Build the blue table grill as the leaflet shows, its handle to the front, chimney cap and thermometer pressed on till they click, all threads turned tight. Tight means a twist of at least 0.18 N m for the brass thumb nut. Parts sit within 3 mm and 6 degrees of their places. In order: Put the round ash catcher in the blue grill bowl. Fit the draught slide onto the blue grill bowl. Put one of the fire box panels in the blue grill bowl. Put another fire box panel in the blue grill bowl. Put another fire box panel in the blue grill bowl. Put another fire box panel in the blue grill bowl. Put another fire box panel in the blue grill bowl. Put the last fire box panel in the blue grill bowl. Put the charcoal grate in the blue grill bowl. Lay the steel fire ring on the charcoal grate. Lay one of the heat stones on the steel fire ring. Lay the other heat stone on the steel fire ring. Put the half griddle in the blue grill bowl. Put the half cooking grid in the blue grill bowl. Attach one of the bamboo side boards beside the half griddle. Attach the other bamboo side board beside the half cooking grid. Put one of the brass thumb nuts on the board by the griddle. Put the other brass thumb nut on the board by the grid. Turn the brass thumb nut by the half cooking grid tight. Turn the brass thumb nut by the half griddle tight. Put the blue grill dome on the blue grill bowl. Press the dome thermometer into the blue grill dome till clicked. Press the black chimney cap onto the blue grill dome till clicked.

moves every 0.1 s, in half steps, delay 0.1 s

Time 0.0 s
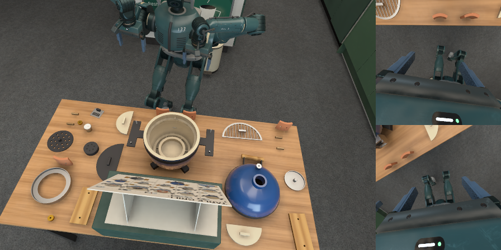C556 R442689488500600501405500532110e403649551 L521703477500600500405500531110e589660506

hold
R492504505497498501500
R480508514491492504500
R457514528481486505500
R435524545468478506500
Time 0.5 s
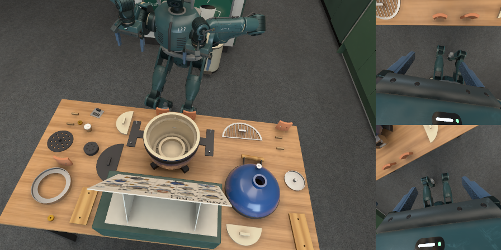C556 R439691490498600495404500528110e401649553 L521703477500600500405500531110e589660506

R422530556461472507500
R413532559456468506500e386586611
R415532559458468503500e390620604
R423530558461470502500e405646595
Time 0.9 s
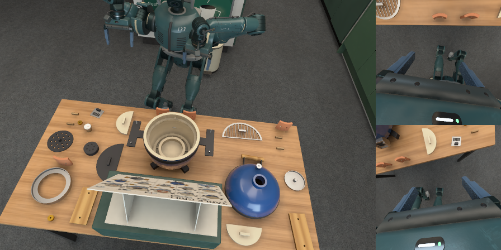C556 R419698504500592461400501502110e373668581 L521703477500600500405500531110e590661506

R439524547469478500500e439628578
R457518532479486499500
R478508517488492500500
R492504505
